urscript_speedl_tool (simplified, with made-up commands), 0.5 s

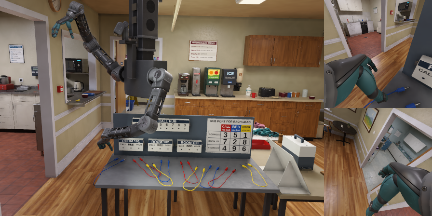R -650 -143 1640, 0 100 0, -71 0 -71, 96, tips 15 -12 123, 21 106 124, 4 106 125, -13 107 122. L -411 680 1769, 24 86 44, 88 0 -48, 49, tips 15 -1 124, 15 -86 121, 6 -43 75, -10 -40 66. Base. Camera 812, 0 19 98, 100 -3 0

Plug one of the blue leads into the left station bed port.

right: speedl(in_tool([0.000, 0.000, 0.000, 0.00, 0.00, 0.00]), a=5)
right: rq_move(0)
right: set_thumb([0.000, 0.000, 0.000])
right: set_index([0.000, 0.000, 0.000])
right: set_middle([0.000, 0.000, 0.000])
right: set_ring([0.000, 0.000, 0.000])
left: speedl(in_tool([0.040, 0.110, 0.143, 0.00, 0.00, 0.00]), a=5)
left: rq_move(203)
left: set_thumb([0.004, -0.038, -0.032])
left: set_index([0.003, 0.024, -0.011])
left: set_middle([0.000, 0.000, 0.000])
left: set_ring([0.000, 0.000, 0.000])
set_base([0.000, 0.000, 0.000])
